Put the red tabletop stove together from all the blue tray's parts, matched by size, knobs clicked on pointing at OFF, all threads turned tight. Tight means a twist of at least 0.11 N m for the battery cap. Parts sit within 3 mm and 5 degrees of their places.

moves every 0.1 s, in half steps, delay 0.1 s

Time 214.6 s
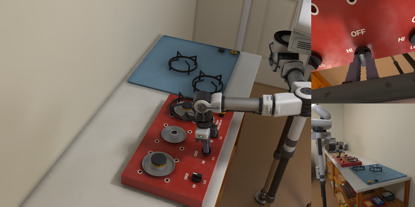C539 R554770513518598493536500593012e632703509

R498510500
R500512500
R500512500
R500512500
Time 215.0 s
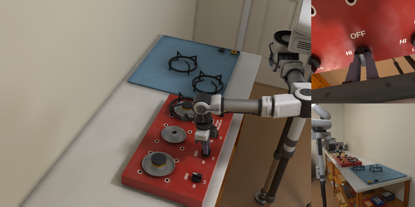C539 R554772513518598493536500593012e632704509

R500512500
R500512500
R500512500
R500516500
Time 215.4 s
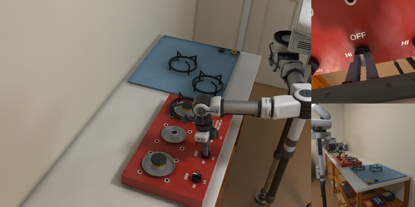C539 R554774513518598493536500593012e632704509

R500522500
R500526500
R500530500
R500534500
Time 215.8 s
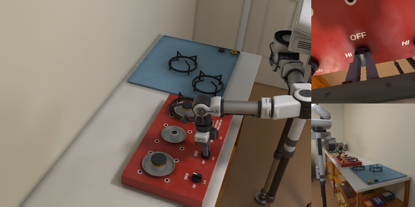C539 R554774513518598493536500593012e631704509

R500538500
R498504500
hold
hold
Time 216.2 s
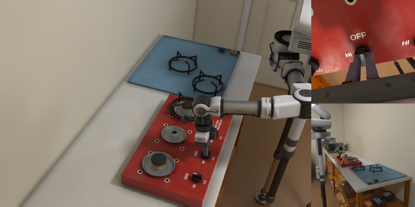C539 R554774513518598493536500593012e632704509

hold
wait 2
R500500502
R500498502
R500496502
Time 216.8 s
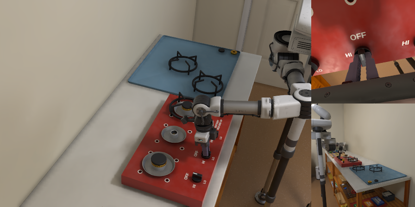C539 R554774513518598493536500593012e632704509

hold
hold
R500500500
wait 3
R500500500500500500510
hold
hold
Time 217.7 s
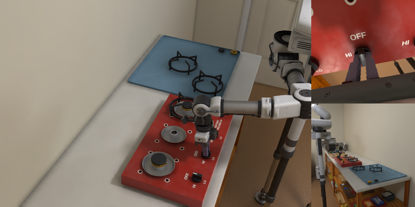C539 R554774513518598493536500593020e632704509

hold
R499492502
R495472505
R493456514500498500500
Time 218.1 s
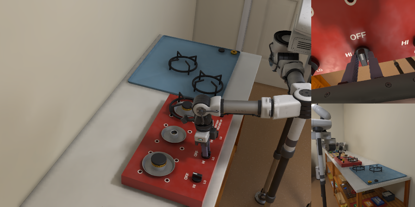C539 R553772513518598493536500593022e632703509

R495450530500494502500
R497456556500490502500
R501462584500488502500
R504472606501486504500
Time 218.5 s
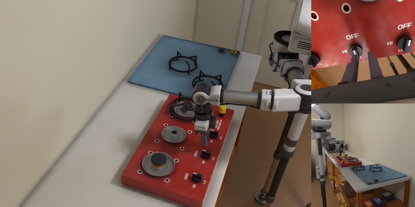C539 R552763524517598494531500595022e630698510

R509480615503484503500
R509488617503482503500
R511494617503482503500
R513496618501482504500
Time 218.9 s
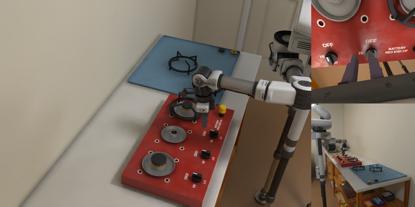C539 R554760547515599497519500598022e627695511

R515498618501480504500e461494509
R517498617501480504500e457496510
R519500617501480506500
R519498617501480506500
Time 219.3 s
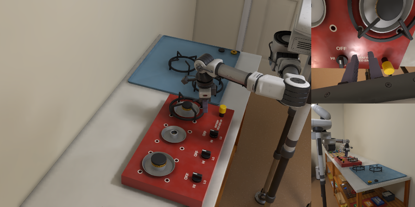C539 R557759571512599499506501600022e618694513

R523498616501480504500
R525498613501480504500
R527498613501478504500
R527498613501478506500
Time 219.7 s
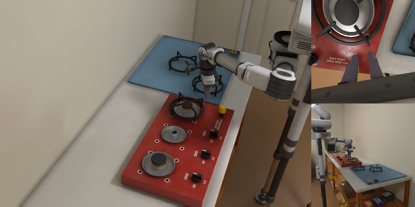C539 R561759594509600500492501600022e605689519

R529498614501480506500
R531500614501480504500e413480559
R534500611501480504500e412480570
R534500611501480504500e409492577
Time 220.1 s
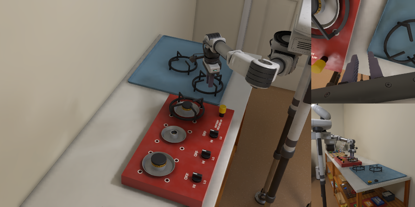C539 R567759617505600501478500598022e588684531

R536502611499482504500e403512585
R536508611499482504500e405512601
R538514608499482504500e416498612
R536524602501482504500
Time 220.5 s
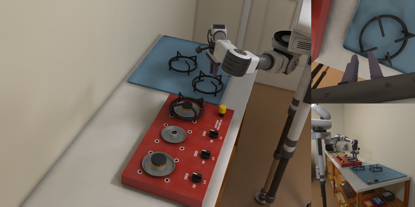C539 R574760639502600500466501594022e569685550

R534536591501484504500
R525544570500488502500
R516542543500492502500
R507534521
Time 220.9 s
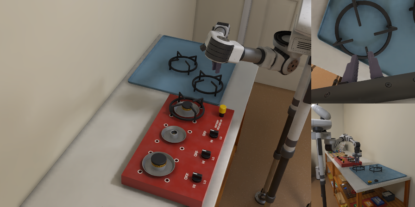C539 R580768654500600500458500591022e559685569

R501518506500498502500
R500506500500498500500
hold
hold
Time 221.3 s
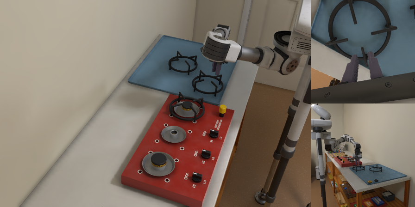C539 R580771654500600500457500590022e558686571

R498520500
R499538502
R500544502
R500532500
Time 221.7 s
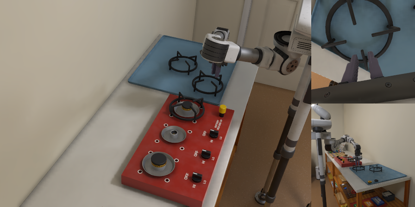C539 R580776655500600500457500590022e557689572

R500518498
R500506500
hold
R500500500500500500478
R500500500
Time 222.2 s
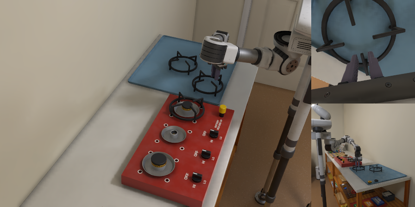C539 R580779654500600500457500590022e557690573

hold
hold
hold
hold
R500496500
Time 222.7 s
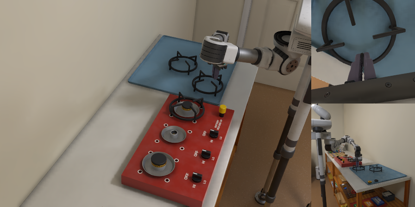C539 R580779655500600500457500590006e557690573

R500478500
R500454500
R500422498
R499398496e516478472
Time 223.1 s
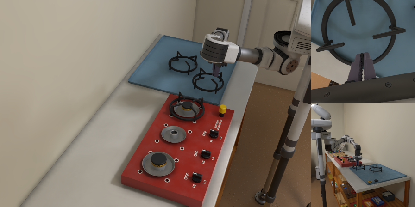C539 R580771654500600500457500590006e559686571

R492390485e517496457
R484398469e524496443
R474416442
R466432424
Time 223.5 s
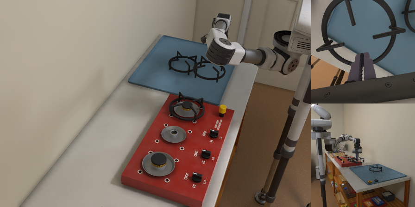C539 R577750649500600500457500590006e564684559

R460452407
R455468398
R452482394e571530401
R452492392e576528412
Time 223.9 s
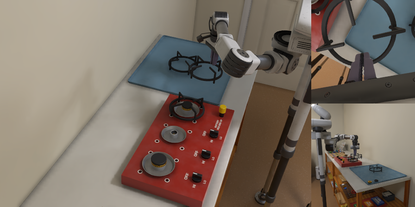C539 R569743629501600501457500590006e578687539

R452500392498502500500e583518417
R452502392e583514427
R452504392
R450504393
